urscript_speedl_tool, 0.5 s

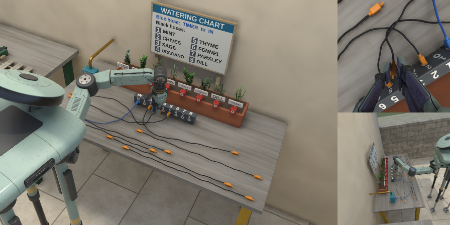R 14 1238 1369, -4 100 7, -50 -8 86, 13. Base. Camera 1320, 4 67 74, 100 -6 0

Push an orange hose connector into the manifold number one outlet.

speedl(in_tool([0.082, 0.125, 0.009, 0.09, 0.04, -0.72]), a=5)
rq_move(255)
set_base([0.000, 0.000, 0.000])
